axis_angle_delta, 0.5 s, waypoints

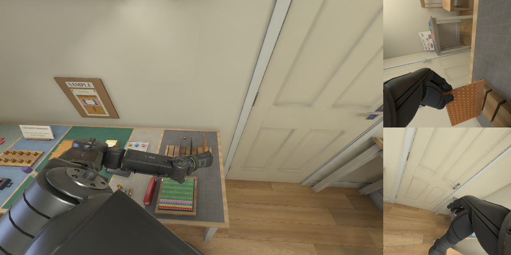R 404 -401 543, 0 0 -100, 100 0 0, 81, tips 13 -10 103, 18 89 104, 3 90 105, -11 90 102, -24 88 86. L 485 200 130, 74 34 -57, -42 91 -1, 0, tips 13 -35 103, 20 -43 105, 5 -43 104, -8 -34 53, -18 -33 48. Base. Head 33 46. Camera 121 43 739, 58 38 -72, 54 -84 0

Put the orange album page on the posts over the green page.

right position: 0.0 0.0 0.0
left position: -10.3 -2.0 2.0; rotation: 0.67 -0.17 -0.72 20.2; thumb: 0.7 -3.8 -2.8; index: -0.7 2.2 -1.3; middle: -0.2 2.0 -1.4; ring: 0.0 0.0 -0.3; little: 0.0 0.0 -0.4
base: 0.0 0.0 0.0
